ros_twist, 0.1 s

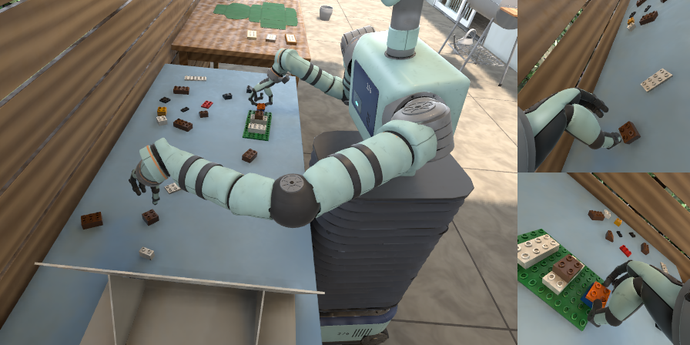R 326 -422 777, -9 18 -98, 98 -17 -12, 17, tips 14 19 91, 15 58 92, 5 38 53. L 662 134 828, 0 0 -100, -71 70 0, 40, tips 13 -13 104, 18 -66 105, 3 -66 105. Base. Camera 485 764 1448, -11 -75 -65, -99 8 9

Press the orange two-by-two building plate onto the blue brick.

right_twist: {linear: {x: 0.000, y: 0.000, z: 0.000}, angular: {x: 0.00, y: 0.00, z: 0.00}}
right_gripper: {position: 0.002}
right_thumb: {thumb_x: 0.000, thumb_y: 0.000, thumb_z: 0.000}
right_index: {index_x: 0.000, index_y: 0.000, index_z: 0.000}
right_middle: {middle_x: 0.000, middle_y: 0.000, middle_z: 0.000}
left_twist: {linear: {x: 0.000, y: 0.000, z: 0.000}, angular: {x: 0.00, y: 0.00, z: 0.00}}
left_gripper: {position: 0.040}
left_thumb: {thumb_x: 0.000, thumb_y: 0.000, thumb_z: 0.000}
left_index: {index_x: 0.000, index_y: 0.000, index_z: 0.000}
left_middle: {middle_x: 0.000, middle_y: 0.000, middle_z: 0.000}
cmd_vel: {linear: {x: 0.000, y: 0.000}, angular: {z: 0.00}}
